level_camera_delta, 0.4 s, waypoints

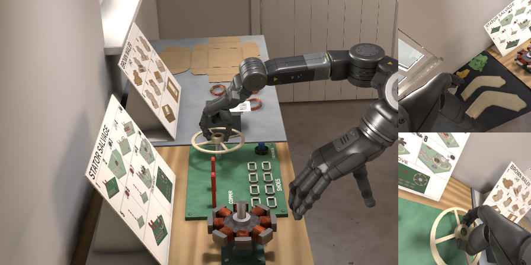R 7 848 1636, 0 100 0, -93 0 37, 32, tips 15 23 124, 24 70 125, 6 70 125, -10 43 56, -22 42 51. L 183 578 866, 1 100 0, 100 -1 2, 96, tips 15 12 123, 21 -106 124, 4 -106 125, -13 -107 122, -28 -104 102. Base. Camera 939, -2 45 89, 100 5 0

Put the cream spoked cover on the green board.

R500525500500500500485t500511498i499496500m500494499r500500500l501499501 L500500500 B500500500
